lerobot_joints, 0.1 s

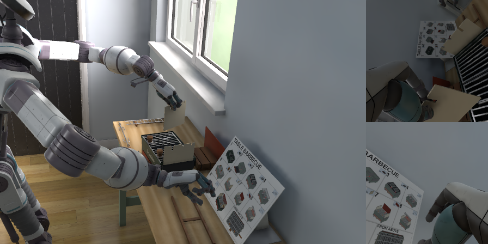R joints 83 75 -115 110 -22 -76 125, 647 -569 178, 59 -41 -70, 57 -40 72, 24, tips 21 27 153, 22 89 155, 8 54 93. L joints 82 40 -78 106 50 -50 -5, 744 19 300, 51 12 -85, -36 93 -8, 0, tips 21 -49 153, 30 -66 155, 6 -68 154. Torso joints 561. Base. Camera 42 -1601 1053, 38 82 -43, 92 -39 7
{"right_j1.pos": 82.9, "right_j2.pos": 74.9, "right_j3.pos": -114.8, "right_j4.pos": 110.2, "right_j5.pos": -21.8, "right_j6.pos": -75.8, "right_j7.pos": 124.7, "right_grip.pos": 20, "right_thumb_x.pos": 20.6, "right_thumb_y.pos": 27.2, "right_thumb_z.pos": 152.8, "right_index_x.pos": 22.0, "right_index_y.pos": 89.3, "right_index_z.pos": 154.5, "right_middle_x.pos": 8.4, "right_middle_y.pos": 53.8, "right_middle_z.pos": 92.6, "left_j1.pos": 81.8, "left_j2.pos": 39.7, "left_j3.pos": -78.3, "left_j4.pos": 106.1, "left_j5.pos": 49.7, "left_j6.pos": -50.4, "left_j7.pos": -4.7, "left_grip.pos": 0, "left_thumb_x.pos": 21.3, "left_thumb_y.pos": -49.3, "left_thumb_z.pos": 152.8, "left_index_x.pos": 29.6, "left_index_y.pos": -66.3, "left_index_z.pos": 154.8, "left_middle_x.pos": 6.4, "left_middle_y.pos": -67.8, "left_middle_z.pos": 154.2, "t1.pos": 560.5, "forward.pos": 0.0, "left.pos": 0.0, "turn_left.pos": 0.0}

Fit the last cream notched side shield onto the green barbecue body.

{"right_j1.pos": 82.9, "right_j2.pos": 74.9, "right_j3.pos": -114.8, "right_j4.pos": 110.2, "right_j5.pos": -21.7, "right_j6.pos": -75.8, "right_j7.pos": 124.6, "right_grip.pos": 20, "right_thumb_x.pos": 20.1, "right_thumb_y.pos": 26.7, "right_thumb_z.pos": 152.8, "right_index_x.pos": 21.5, "right_index_y.pos": 89.1, "right_index_z.pos": 154.5, "right_middle_x.pos": 8.1, "right_middle_y.pos": 54.6, "right_middle_z.pos": 92.4, "left_j1.pos": 82.1, "left_j2.pos": 46.6, "left_j3.pos": -80.1, "left_j4.pos": 109.7, "left_j5.pos": 65.0, "left_j6.pos": -42.3, "left_j7.pos": -23.6, "left_grip.pos": 0, "left_thumb_x.pos": 24.2, "left_thumb_y.pos": -73.8, "left_thumb_z.pos": 142.4, "left_index_x.pos": 28.9, "left_index_y.pos": -50.6, "left_index_z.pos": 148.1, "left_middle_x.pos": 6.7, "left_middle_y.pos": -61.4, "left_middle_z.pos": 151.0, "t1.pos": 560.5, "forward.pos": 0.2, "left.pos": 0.0, "turn_left.pos": 0.0}
